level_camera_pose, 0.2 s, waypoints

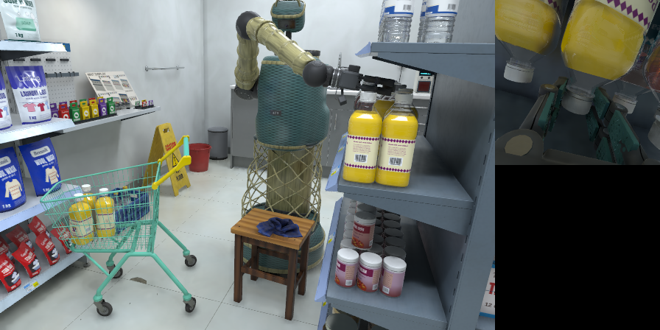R 450 80 1159, 96 14 -26, 26 2 97, 39. Base. Camera 1195, 1 29 96, 100 -2 0
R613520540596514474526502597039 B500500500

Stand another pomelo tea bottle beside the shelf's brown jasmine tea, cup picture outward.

R620520538596513473527502596000
